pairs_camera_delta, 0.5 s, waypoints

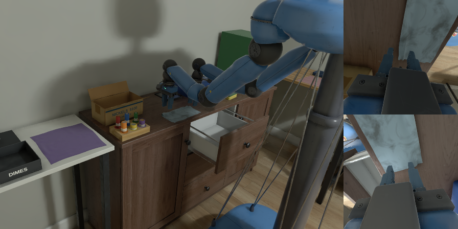R 121 -69 1670, -12 90 41, -58 -40 71, 34. L -25 -50 1600, -7 90 44, 70 36 -62, 34. Base. Camera 1511, 7 -90 -44

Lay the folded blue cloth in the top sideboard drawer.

R: position x=-49 y=-20 z=+18 rotation rx=+2.8 ry=-6.6 rz=-6.4 | L: position x=+0 y=+0 z=+0 rotation rx=+0.0 ry=+0.0 rz=-0.1 | base forward=+0 left=+0 turn_left=+0.0
